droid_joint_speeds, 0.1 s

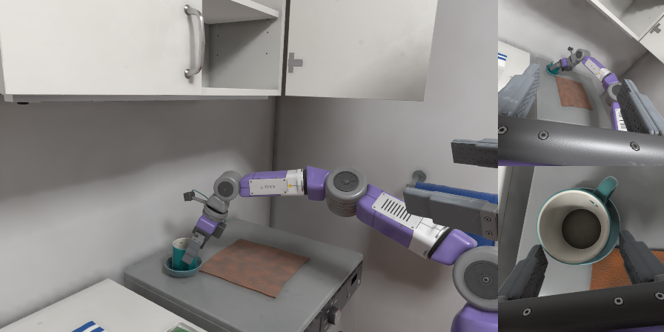R joints 39 55 39 46 129 -57 1, 647 -475 73, 43 -9 -90, -19 -98 1, 87. L joints -38 -40 -14 134 45 28 133, 291 77 444, 59 -81 -7, -71 -56 42, 94. Torso joints 100. Camera 501 447 529, 0 -98 -22, -100 -1 3

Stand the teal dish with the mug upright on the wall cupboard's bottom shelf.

[0.42, -0.52, 0.02, 1.01, 0.04, 0.72, 0.71, 0.07, 0.00, 0.01, 0.00, 0.00, 0.00, 0.00, 0.00, 0.00, 0.000]
